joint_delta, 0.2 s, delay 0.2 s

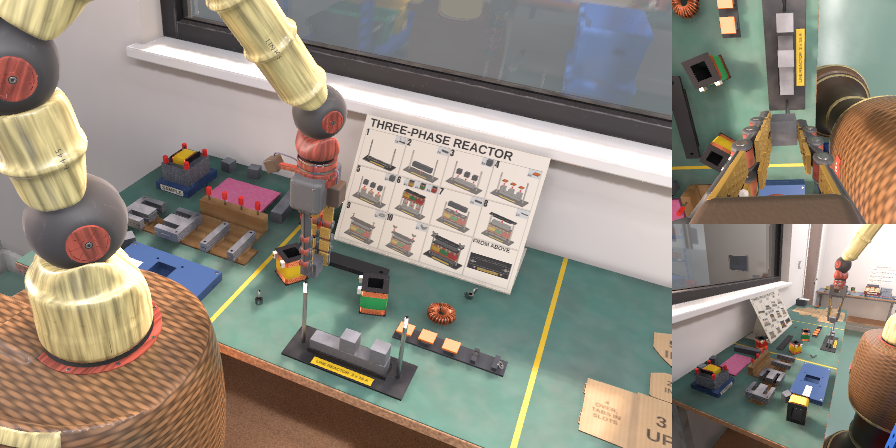R joints 31 -11 37 119 1 35 55, 346 -186 204, 1 1 -100, -100 -5 -1, 29. Torso joints 264. Base. Camera -445 -601 878, 75 35 -56, 46 -89 6

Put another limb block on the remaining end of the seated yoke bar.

R537593571457483377480471 B500500500
